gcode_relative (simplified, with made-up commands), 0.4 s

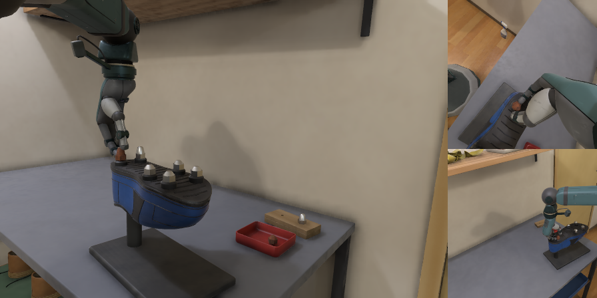R 346 431 216, 10 -59 -80, -13 79 -60, 12, tips 15 28 124, 15 66 125, 6 44 74. Base. Camera 209 -186 328, 51 84 -17, 86 -51 4

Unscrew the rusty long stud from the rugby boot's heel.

G91 G1 X-0.2 Y-0.8 Z-2.4 A0.0 B0.0 C1.2 S0.0
M100 (thumb) 1.0 4.7 -1.8
M100 (index) 0.8 -4.3 -1.7
M100 (middle) 0.2 -1.1 -0.7
